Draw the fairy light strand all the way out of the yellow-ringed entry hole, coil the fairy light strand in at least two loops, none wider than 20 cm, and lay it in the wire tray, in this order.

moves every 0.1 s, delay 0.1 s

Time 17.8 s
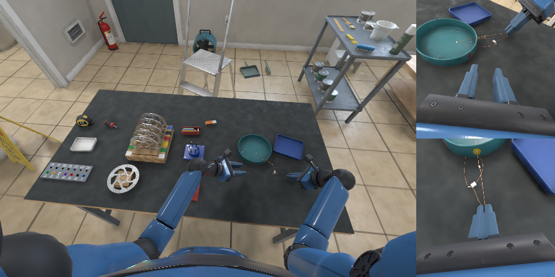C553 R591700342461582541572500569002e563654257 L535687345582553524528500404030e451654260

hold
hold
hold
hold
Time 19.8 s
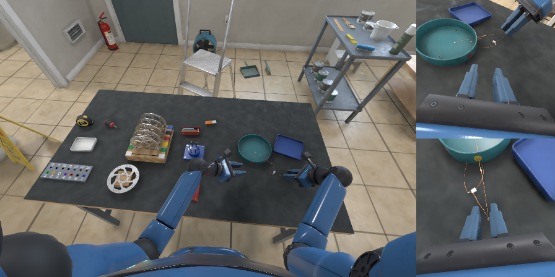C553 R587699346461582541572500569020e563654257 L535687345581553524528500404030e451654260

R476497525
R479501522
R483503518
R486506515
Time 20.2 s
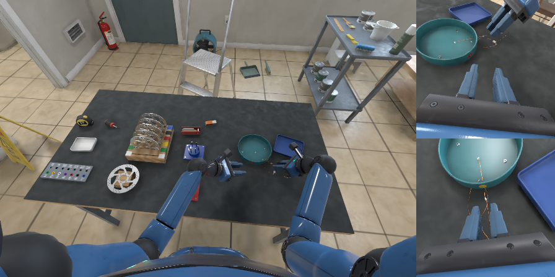C554 R581697353461582542574500568020e564652259 L538686342582553522526500404030e452654259

R488507512
R493504507
hold
R500499500
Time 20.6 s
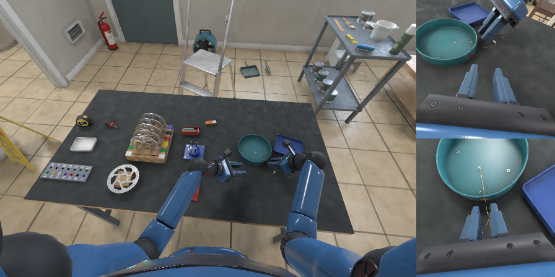C553 R573700360461582541572500569020e562653264 L535687345582553524528500404030e451654260

hold
hold
hold
hold
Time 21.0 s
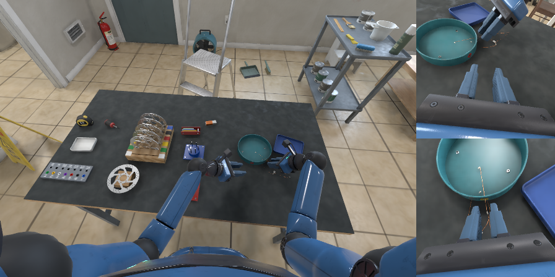C553 R573700361461582541572500569020e562653264 L535687345582553524528500404030e451654260

hold
hold
hold
hold
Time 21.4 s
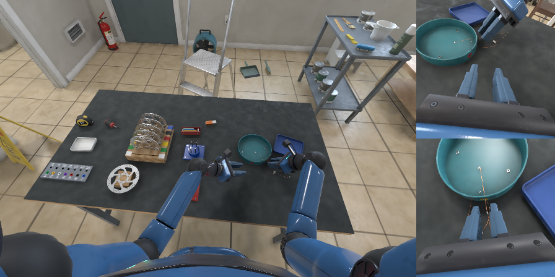C553 R573700360461582541572500569020e562653264 L535687345582553524528500404030e451654260

hold
hold
hold
hold
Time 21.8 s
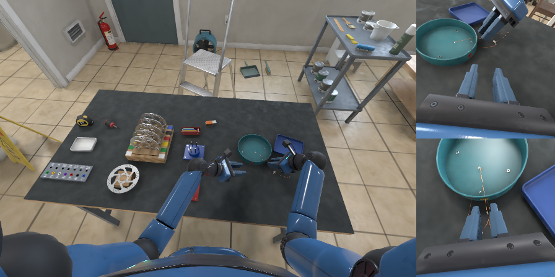C553 R573700360461582541572500569020e562653264 L535687345582553524528500404030e451654260

hold
hold
hold
hold
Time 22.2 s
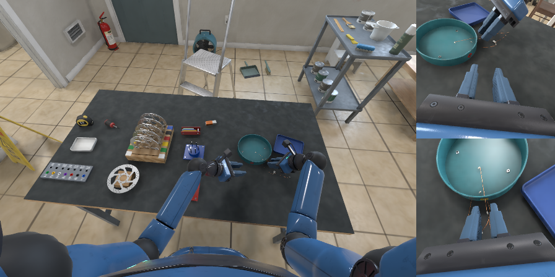C553 R573700360461582541572500569020e562653264 L535687345582553524528500404030e451654260

hold
hold
hold
hold
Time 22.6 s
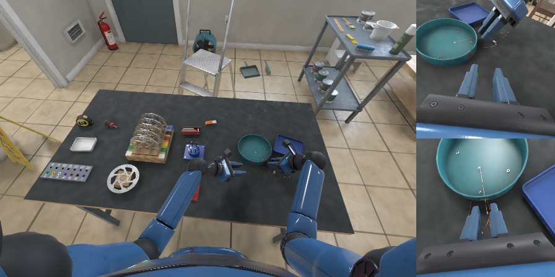C553 R573700360461582541572500569020e562653264 L535687345582553524528500404030e451654260

hold
hold
hold
hold
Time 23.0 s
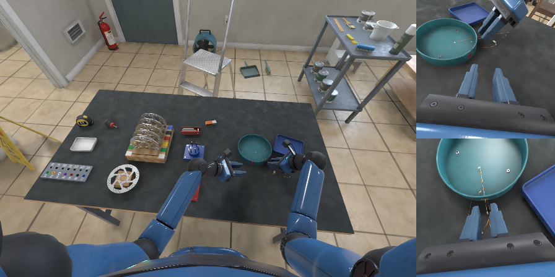C553 R573700360461582541572500569020e562653264 L535687345582553524528500404030e451654260

hold
hold
hold
hold
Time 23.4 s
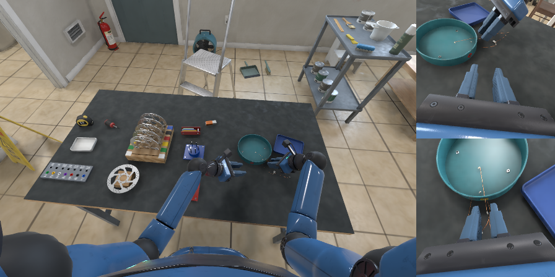C553 R573700360461582541572500569020e562653264 L535687345582553524528500404030e451654260

hold
hold
hold
hold
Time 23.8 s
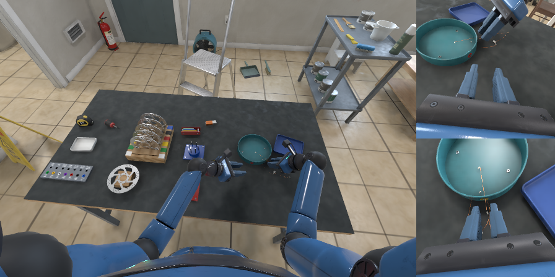C553 R573700360461582541572500569020e562653264 L535687345582553524528500404030e451654260

hold
hold
hold
hold
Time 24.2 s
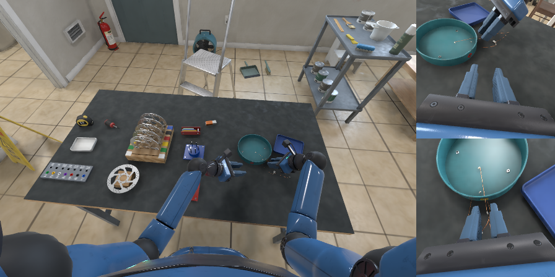C553 R573700360461582541572500569020e562653264 L535687345582553524528500404030e451654260

hold
hold
hold
hold
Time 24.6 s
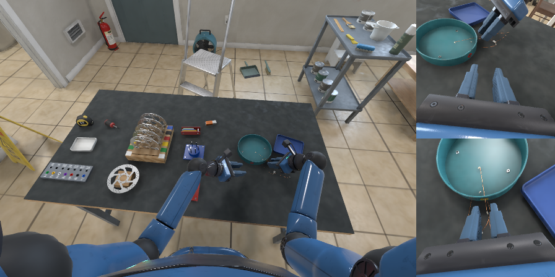C553 R573700360461582541572500569020e562653264 L535687345582553524528500404030e451654260

hold
hold
hold
hold
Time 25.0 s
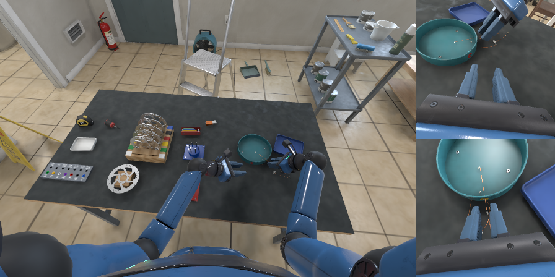C553 R573700360461582541572500569020e562653264 L535687345582553524528500404030e451654260

hold
R500500500500500500480
hold
hold
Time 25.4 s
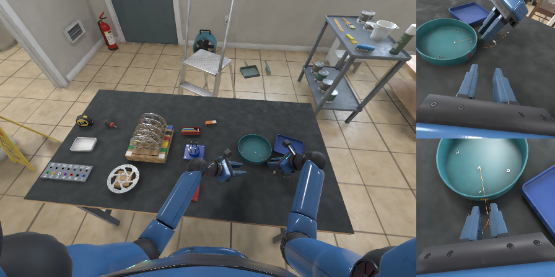C553 R573700360461582541572500569020e562653264 L535687345582553524528500404030e451654260

hold
hold
hold
hold
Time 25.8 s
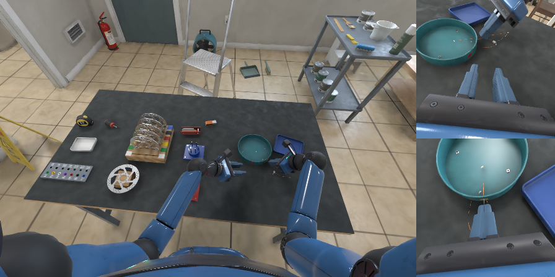C553 R573700361461582541572500569000e562653264 L535687345582553524528500404030e451654260

hold
hold
hold
hold
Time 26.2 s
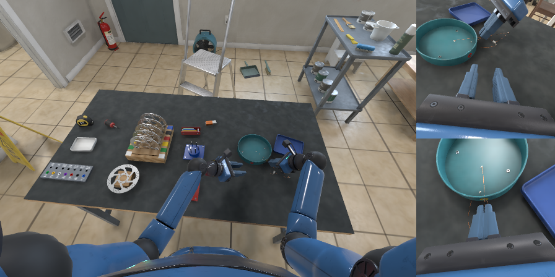C553 R573700361461582541572500569002e562653264 L535687345582553524528500404030e451654260

hold
hold
hold
R505499494
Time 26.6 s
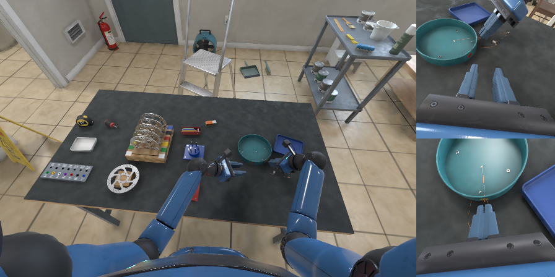C553 R573700361461582541572500569002e562653264 L535687345582553524528500404030e451654260

R510499489
R512500487
R511500488
R507500493
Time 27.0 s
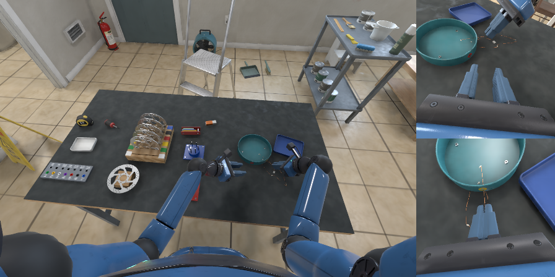C553 R578700356460582542573500569002e562653262 L535687345582553524528500404030e451654260

hold
hold
hold
hold
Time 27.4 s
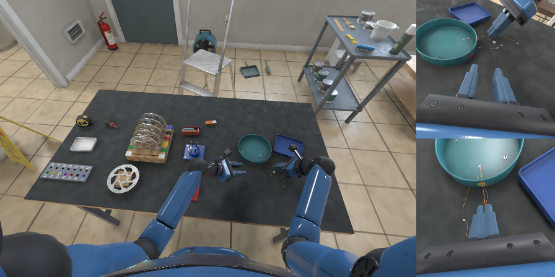C553 R579700355461582541572500569002e562653261 L535687345582553524528500404030e451654260

hold
hold
hold
hold
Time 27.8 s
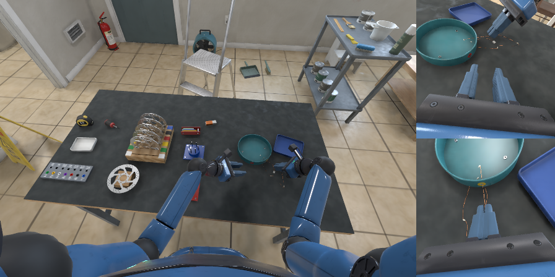C553 R579700355461582541572500569002e562653261 L535687345582553524528500404030e451654260

hold
hold
hold
hold
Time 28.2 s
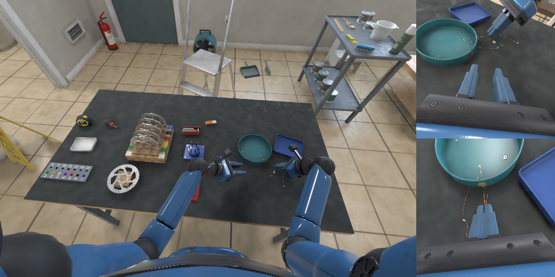C553 R579700355461582541572500569002e562653261 L535687345582553524528500404030e451654260

hold
hold
hold
hold
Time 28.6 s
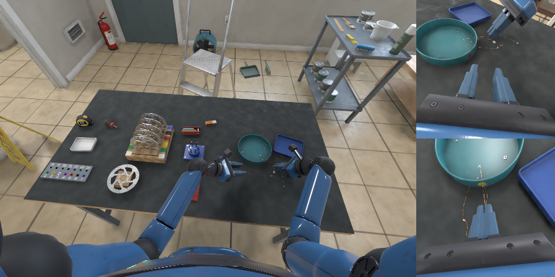C553 R579700355461582541572500569002e562653261 L535687345582553524528500404030e451654260

hold
hold
hold
hold
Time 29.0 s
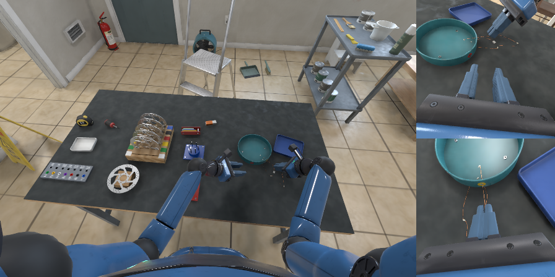C553 R579700355461582541572500569002e562653261 L535687345582553524528500404030e451654260

hold
hold
hold
hold
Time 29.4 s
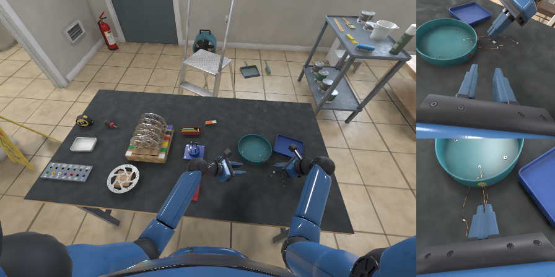C553 R579700355461582541572500569002e562653261 L535687345582553524528500404030e451654260

hold
hold
hold
hold
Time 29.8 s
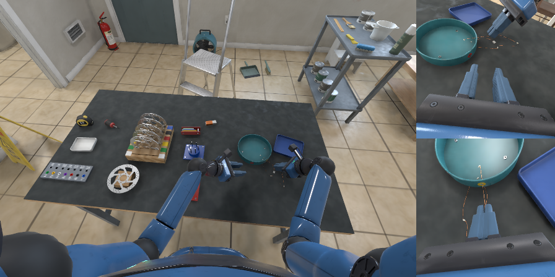C553 R579700355461582541572500569002e562653261 L535687345582553524528500404030e451654260

R503500495
R507500490
R509499489
R508499489
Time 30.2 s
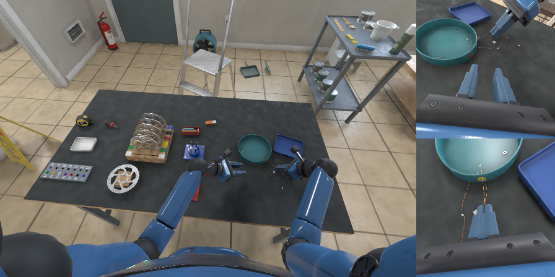C553 R581700352461582542573500569002e562654260 L535687345582553524528500404030e451654259

R508500489
R508500490
R508500489
R508500489
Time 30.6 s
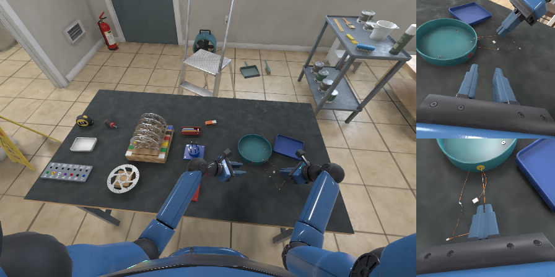C553 R584700348461582542572500569002e562654258 L535687345582553524528500404030e451654260

R509500489
R508499490
R505500493
R502500498
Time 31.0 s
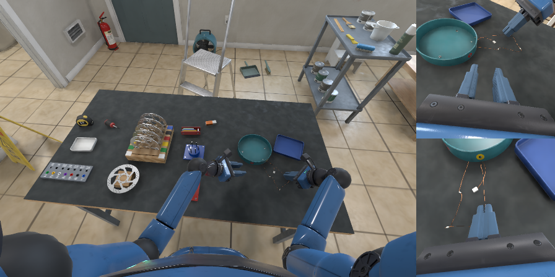C553 R588700343460582542573500569002e562654256 L535687345582553524528500404030e451654259

hold
hold
hold
hold
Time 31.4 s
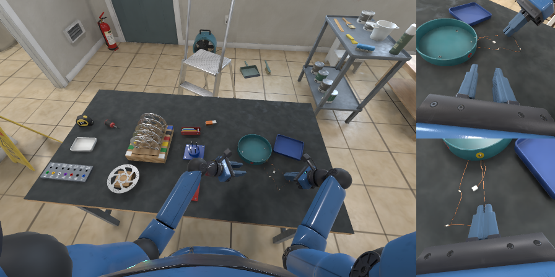C553 R588700343460582541572500569002e562654256 L535687345582553524528500404030e451654260

hold
hold
hold
hold
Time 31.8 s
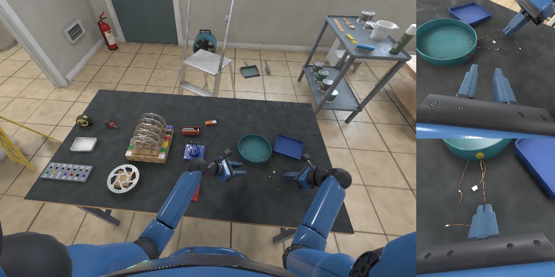C553 R588700343461582541572500569002e562654256 L535687345582553524528500404030e451654260

hold
hold
hold
hold
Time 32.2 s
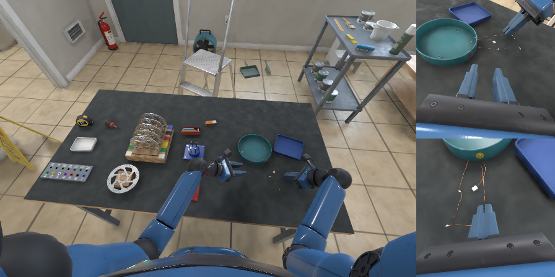C553 R588700343461582541572500569002e562654256 L535687345582553524528500404030e451654260

hold
hold
hold
hold
